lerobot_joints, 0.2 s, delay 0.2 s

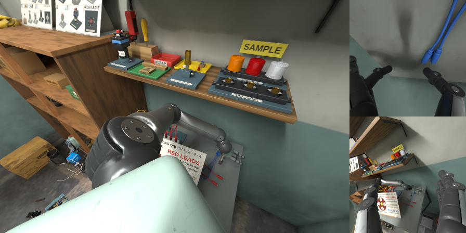R joints -16 51 52 142 -53 29 -165, 408 -222 575, 51 86 -7, 80 -50 -34, 126, tips 0 -75 145, 23 74 147, 0 74 147, -23 74 147. L joints 50 45 -83 81 -31 -40 34, 632 306 33, 51 11 -85, -36 93 -10, 66, tips 0 43 141, 23 -103 129, 0 -41 142, -23 -101 131. Torso joints 939. Base. Head 61 43. Camera 94 72 811, 35 64 -68, 88 -48 0
{"right_j1.pos": -15.7, "right_j2.pos": 50.8, "right_j3.pos": 51.7, "right_j4.pos": 142.2, "right_j5.pos": -53.5, "right_j6.pos": 29.4, "right_j7.pos": -165.2, "right_grip.pos": 100, "right_thumb_x.pos": 0.0, "right_thumb_y.pos": -75.3, "right_thumb_z.pos": 145.1, "right_index_x.pos": 23.0, "right_index_y.pos": 73.6, "right_index_z.pos": 146.7, "right_middle_x.pos": 0.0, "right_middle_y.pos": 73.6, "right_middle_z.pos": 146.7, "right_ring_x.pos": -23.0, "right_ring_y.pos": 73.6, "right_ring_z.pos": 146.7, "left_j1.pos": 50.2, "left_j2.pos": 45.1, "left_j3.pos": -83.2, "left_j4.pos": 80.8, "left_j5.pos": -30.8, "left_j6.pos": -39.9, "left_j7.pos": 34.0, "left_grip.pos": 52, "left_thumb_x.pos": 0.0, "left_thumb_y.pos": 42.6, "left_thumb_z.pos": 141.0, "left_index_x.pos": 23.0, "left_index_y.pos": -102.8, "left_index_z.pos": 128.8, "left_middle_x.pos": 0.0, "left_middle_y.pos": -41.1, "left_middle_z.pos": 142.1, "left_ring_x.pos": -23.0, "left_ring_y.pos": -100.7, "left_ring_z.pos": 130.9, "t1.pos": 938.6, "forward.pos": 0.0, "left.pos": 0.0, "turn_left.pos": 0.0, "pan.pos": 61.1, "tilt.pos": 43.1}

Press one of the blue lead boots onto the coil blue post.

{"right_j1.pos": -15.7, "right_j2.pos": 50.8, "right_j3.pos": 51.7, "right_j4.pos": 142.2, "right_j5.pos": -53.5, "right_j6.pos": 29.4, "right_j7.pos": -165.2, "right_grip.pos": 100, "right_thumb_x.pos": 0.0, "right_thumb_y.pos": -75.3, "right_thumb_z.pos": 145.1, "right_index_x.pos": 23.0, "right_index_y.pos": 73.6, "right_index_z.pos": 146.8, "right_middle_x.pos": 0.0, "right_middle_y.pos": 73.6, "right_middle_z.pos": 146.8, "right_ring_x.pos": -23.0, "right_ring_y.pos": 73.6, "right_ring_z.pos": 146.8, "left_j1.pos": 50.2, "left_j2.pos": 44.5, "left_j3.pos": -83.2, "left_j4.pos": 80.5, "left_j5.pos": -30.8, "left_j6.pos": -40.2, "left_j7.pos": 34.1, "left_grip.pos": 58, "left_thumb_x.pos": 0.0, "left_thumb_y.pos": 45.8, "left_thumb_z.pos": 144.4, "left_index_x.pos": 23.0, "left_index_y.pos": -103.5, "left_index_z.pos": 128.0, "left_middle_x.pos": 0.0, "left_middle_y.pos": -44.5, "left_middle_z.pos": 146.3, "left_ring_x.pos": -23.0, "left_ring_y.pos": -103.6, "left_ring_z.pos": 128.0, "t1.pos": 938.6, "forward.pos": 0.0, "left.pos": 0.0, "turn_left.pos": 0.0, "pan.pos": 61.0, "tilt.pos": 43.1}
